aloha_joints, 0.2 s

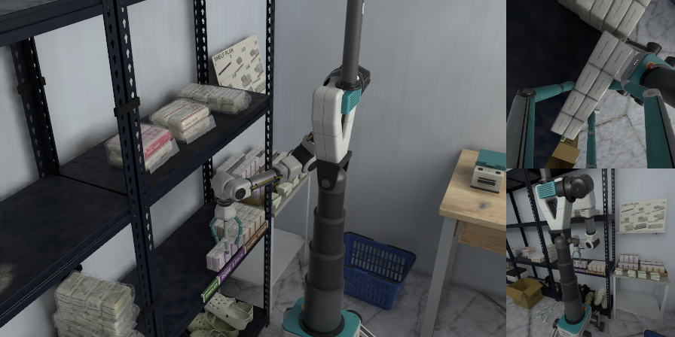R joints 22 -1 -69 83 21 -93 -112, 378 135 763, -1 0 -100, -100 0 1, 67, tips 0 -40 201, 34 21 201, -33 21 201. Torso joints 533. Base. Camera -549 1659 2117, 41 -77 -49, -88 -47 0
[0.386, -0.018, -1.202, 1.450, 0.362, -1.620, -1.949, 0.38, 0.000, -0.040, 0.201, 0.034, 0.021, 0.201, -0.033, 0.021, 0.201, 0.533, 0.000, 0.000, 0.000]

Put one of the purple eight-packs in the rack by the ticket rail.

[0.400, -0.021, -1.203, 1.362, 0.367, -1.536, -1.978, 0.30, 0.000, -0.016, 0.196, 0.022, 0.004, 0.197, -0.021, 0.004, 0.197, 0.533, 0.000, 0.000, 0.000]
